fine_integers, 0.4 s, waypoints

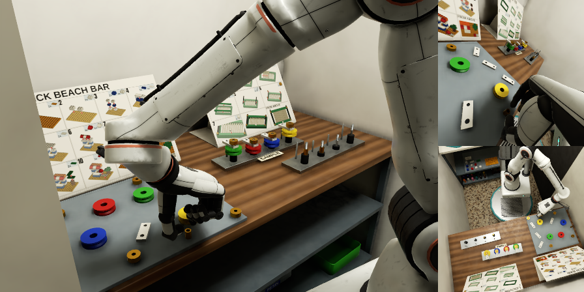R 417 263 856, 0 2 -100, 41 -91 -2, 10, tips 24 45 154, 25 89 157, 9 62 105, -14 57 94, -30 56 84. Base. Camera -155 471 1330, 81 -41 -41, -45 -89 -1
41654,26327,85630,-30512,-6616,-45,960,2418,4456,15445,2481,8934,15694,912,6158,10547,-1398,5697,9396,-3010,5565,8449,0,0,0

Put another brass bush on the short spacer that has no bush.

41970,25836,83061,-30475,-6623,-45,932,2427,4469,15521,2475,8930,15686,907,6162,10562,-1405,5687,9342,-3048,5590,8443,-8,-15,-1
